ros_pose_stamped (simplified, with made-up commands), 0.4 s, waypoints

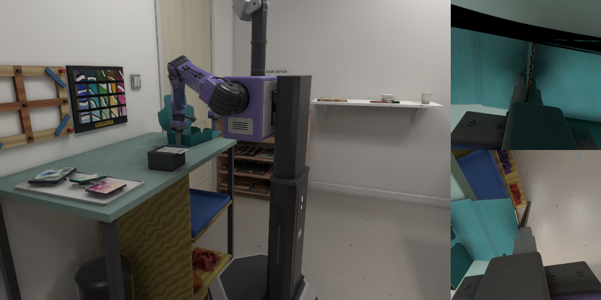R 524 -415 28, 0 12 -99, 1 -99 -12, 0. L 520 -52 18, 0 1 -100, 1 -100 -1, 7. Base. Camera -459 1162 383, 48 -84 -26, -87 -50 0
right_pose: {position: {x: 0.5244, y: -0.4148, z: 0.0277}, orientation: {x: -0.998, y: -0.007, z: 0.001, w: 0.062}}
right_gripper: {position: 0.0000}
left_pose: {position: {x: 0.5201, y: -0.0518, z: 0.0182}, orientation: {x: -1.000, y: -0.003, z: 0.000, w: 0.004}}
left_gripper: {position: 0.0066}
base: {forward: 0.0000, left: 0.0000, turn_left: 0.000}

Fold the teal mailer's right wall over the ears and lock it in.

right_pose: {position: {x: 0.5249, y: -0.3854, z: 0.0681}, orientation: {x: -0.974, y: -0.006, z: 0.002, w: 0.225}}
left_pose: {position: {x: 0.5203, y: -0.0509, z: 0.0124}, orientation: {x: -1.000, y: -0.003, z: 0.003, w: 0.004}}
left_gripper: {position: 0.0000}
base: {forward: -0.0001, left: 0.0000, turn_left: 0.000}
